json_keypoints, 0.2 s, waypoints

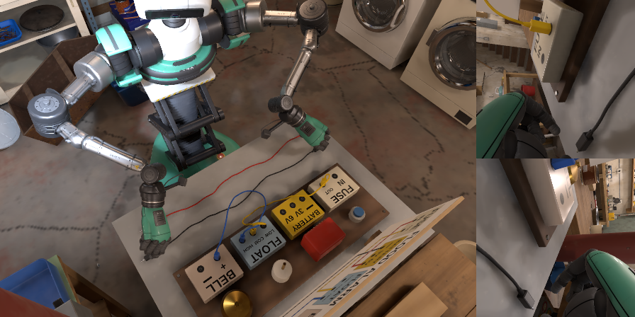R 642 -368 54, 6 -61 -79, 100 10 0, 17, tips 15 25 124, 15 69 125, 6 43 74, -10 40 66, -22 39 59. L 578 273 51, -7 61 -79, -99 -10 1, 16, tips 15 -25 124, 15 -69 125, 7 -44 74, -10 -40 66, -22 -39 59. Base. Camera 1037 -317 982, -48 28 -83, 50 87 1
{"right": {"points": [634.8, -294.6, 148.5, 623.9, -369.6, 53.7, 660.3, -366.0, 53.7], "thumb": [15.0, 24.6, 124.3], "index": [15.5, 69.1, 125.3], "middle": [6.1, 43.4, 74.1], "ring": [-10.0, 40.1, 66.1], "little": [-21.5, 39.1, 59.3]}, "left": {"points": [585.9, 199.3, 145.7, 559.7, 270.7, 51.1, 595.8, 274.4, 50.9], "thumb": [15.4, -25.0, 123.7], "index": [15.3, -68.5, 125.1], "middle": [6.7, -43.9, 74.3], "ring": [-9.7, -40.0, 65.8], "little": [-21.6, -38.8, 59.2]}, "base": [0.0, 0.0, 0.000]}

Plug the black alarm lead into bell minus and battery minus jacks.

{"right": {"points": [634.6, -297.1, 144.8, 623.5, -371.1, 49.2, 660.1, -368.1, 49.7], "thumb": [15.3, 24.1, 124.3], "index": [15.4, 69.3, 125.3], "middle": [6.0, 43.0, 74.2], "ring": [-10.0, 40.2, 66.3], "little": [-21.3, 39.1, 59.3]}, "left": {"points": [585.6, 199.6, 142.8, 560.1, 270.4, 47.5, 596.2, 274.3, 47.7], "thumb": [15.5, -24.7, 123.7], "index": [15.2, -68.4, 125.0], "middle": [6.6, -44.0, 74.5], "ring": [-9.8, -39.9, 65.3], "little": [-21.5, -38.8, 59.3]}, "base": [0.2, -0.4, -0.001]}
